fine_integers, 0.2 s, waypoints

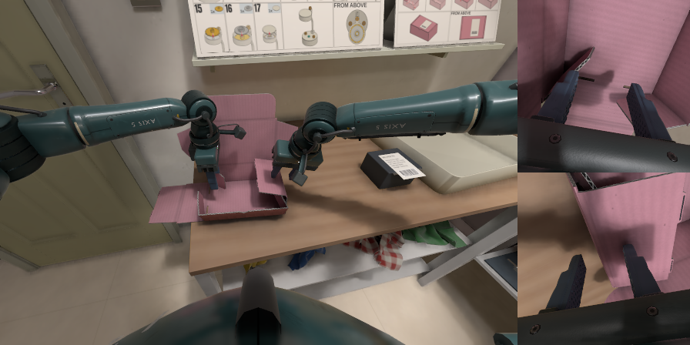R 504 -70 95, 30 23 -92, -7 97 22, 42. L 506 125 81, 1 -1 -100, -100 -9 -1, 54. Base. Head 0 43. Camera 110 -1 468, 73 0 -68, 0 -100 0
50366,-7002,9517,-527,28098,3317,4231,50607,12483,8140,-23137,21230,-190,5446,0,0,0,-17,7500

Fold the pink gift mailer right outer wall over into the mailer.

50409,-6915,9034,-514,28175,3245,4273,49860,12985,6939,-23448,21324,319,6646,2,6,1,-22,7500
